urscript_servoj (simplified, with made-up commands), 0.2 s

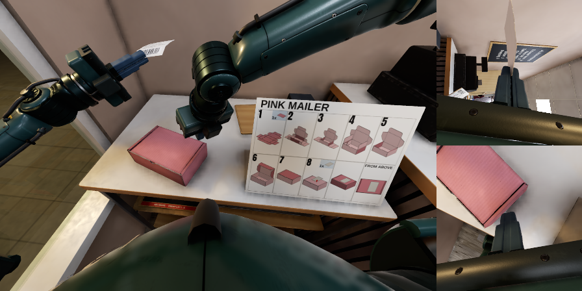R joints 130 15 -114 117 95 -54 73, 404 26 197, 38 20 -90, 46 -89 0, 0. L joints 45 63 -38 118 -18 12 4, 501 152 358, 54 -80 27, -22 17 96, 0. Torso joints 338. Base. Head -4 47. Camera 109 -5 466, 68 -4 -73, -6 -100 0
right: servoj([2.2681, 0.2548, -1.9937, 2.0342, 1.6565, -0.9396, 1.2666])
right: rq_move(255)
left: servoj([0.7770, 1.1069, -0.6557, 2.0511, -0.3100, 0.2153, 0.0685])
left: rq_move(254)
set_torso([0.338])
set_base([0.000, 0.000, 0.0000])
set_head([-0.0632, 0.8174])

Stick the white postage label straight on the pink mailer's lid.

right: servoj([2.2438, 0.2449, -2.0228, 2.0211, 1.6211, -0.9186, 1.2832])
left: servoj([0.6965, 1.1188, -0.6577, 1.9956, -0.3236, 0.4378, 0.0136])
left: rq_move(255)
set_base([0.000, 0.000, 0.0004])
